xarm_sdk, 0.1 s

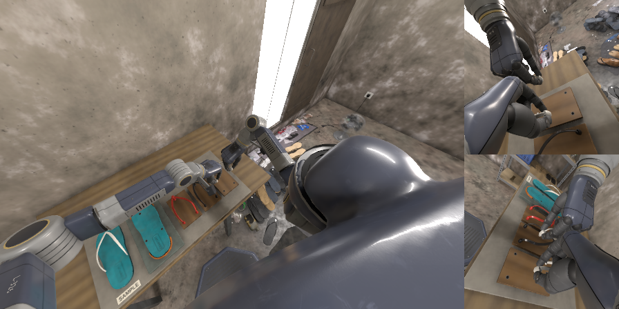R 413 -266 966, 1 4 -100, 7 100 4, 1, tips 12 35 124, 16 57 125, 7 45 62, -10 43 56, -22 42 51. L 405 -175 966, 1 -5 -100, -28 96 -5, 1, tips 17 -35 124, 16 -57 125, 7 -45 62, -10 -43 56, -22 -42 51. Base. Camera 95 -46 1576, 50 -35 -79, -58 -82 0
right.set_servo_cartesian([413.4, -265.9, 966.2, 177.7, 0.2, 175.7])
right.set_gripper_position(10)
right.move_thumb(12.4, 35.1, 123.6)
right.move_index(16.0, 57.4, 124.6)
right.move_middle(6.6, 45.0, 62.2)
right.move_ring(-10.4, 42.9, 55.7)
right.move_little(-21.9, 42.0, 50.6)
left.set_servo_cartesian([404.6, -175.5, 966.2, -177.3, 0.0, -163.9])
left.set_gripper_position(6)
left.move_thumb(16.9, -35.2, 124.2)
left.move_index(16.0, -56.9, 124.7)
left.move_middle(6.8, -44.9, 62.4)
left.move_ring(-10.0, -42.6, 56.0)
left.move_little(-21.9, -41.9, 50.8)
base.move(0.0, 0.0, 0.0)

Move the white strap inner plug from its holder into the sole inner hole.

right.set_servo_cartesian([420.4, -226.6, 987.2, 177.6, 0.1, 175.8])
right.set_gripper_position(0)
right.move_thumb(14.4, 44.9, 120.8)
right.move_index(17.0, 48.3, 121.6)
right.move_middle(6.6, 45.0, 62.1)
right.move_ring(-10.7, 43.2, 55.6)
right.move_little(-21.1, 41.1, 51.3)
left.set_servo_cartesian([411.7, -135.7, 988.0, -177.5, -0.1, -163.9])
left.set_gripper_position(0)
left.move_thumb(17.2, -49.2, 119.2)
left.move_index(18.7, -42.1, 119.0)
left.move_middle(6.7, -44.9, 62.4)
left.move_ring(-10.1, -42.9, 56.0)
left.move_little(-21.5, -41.9, 50.7)
base.move(-0.1, 0.0, 0.0)
